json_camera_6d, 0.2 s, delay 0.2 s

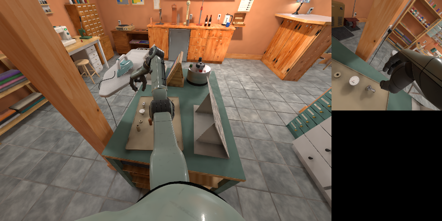R -184 -152 795, -4 70 71, -99 -10 5, 31, tips 20 31 148, 31 81 150, 8 82 150, -13 49 80. Base. Head 21 45. Camera 637, 0 -71 -71
{"arm": {"position": [-0.184, -0.152, 0.795], "rotation": [-0.103, 0.707, -0.700, -0.994, -0.100, 0.046], "gripper": 0.031, "thumb": [0.020, 0.031, 0.148], "index": [0.031, 0.081, 0.150], "middle": [0.008, 0.082, 0.150], "ring": [-0.013, 0.049, 0.080]}, "base": [0.000, 0.000, 0.000], "head": [0.368, 0.787]}

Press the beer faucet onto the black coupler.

{"arm": {"position": [-0.177, -0.094, 0.848], "rotation": [0.014, 0.709, -0.705, -0.999, -0.018, -0.037], "gripper": 0.031, "thumb": [0.019, 0.032, 0.149], "index": [0.031, 0.081, 0.150], "middle": [0.008, 0.082, 0.150], "ring": [-0.013, 0.049, 0.080]}, "base": [0.000, 0.000, 0.000], "head": [0.369, 0.786]}
